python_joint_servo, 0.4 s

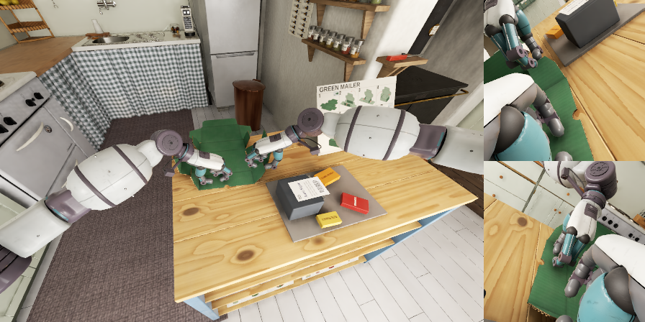R joints 97 62 -84 103 119 -44 -58, 673 -195 53, 5 22 -97, 20 95 23, 15, tips 24 33 132, 26 82 135, 8 54 93. L joints 83 34 -66 96 89 -61 -42, 682 -19 2, 1 -9 -100, 1 100 -9, 12, tips 24 -36 132, 26 -82 136, 9 -55 93. Torso joints 418. Base. Head -13 45. Camera 218 -19 572, 69 -16 -71, -22 -97 0
right.servo_j([1.701, 1.084, -1.467, 1.796, 2.069, -0.767, -1.008])
right.gripper.move(0.015)
right.move_thumb(0.024, 0.033, 0.132)
right.move_index(0.026, 0.082, 0.135)
right.move_middle(0.008, 0.054, 0.093)
left.servo_j([1.452, 0.601, -1.146, 1.674, 1.546, -1.070, -0.741])
left.gripper.move(0.012)
left.move_thumb(0.024, -0.036, 0.132)
left.move_index(0.026, -0.082, 0.136)
left.move_middle(0.009, -0.055, 0.093)
torso.move(0.418)
base.move(0.000, 0.000, 0.000)
head.move(-0.225, 0.790)

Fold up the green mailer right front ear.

right.servo_j([1.610, 1.027, -1.389, 1.797, 2.153, -0.681, -1.072])
right.gripper.move(0.008)
right.move_thumb(0.025, 0.040, 0.131)
right.move_index(0.026, 0.082, 0.136)
left.servo_j([1.436, 0.596, -1.145, 1.657, 1.554, -1.056, -0.767])
left.gripper.move(0.019)
left.move_thumb(0.024, -0.029, 0.139)
torso.move(0.417)
base.move(0.000, 0.000, 0.001)
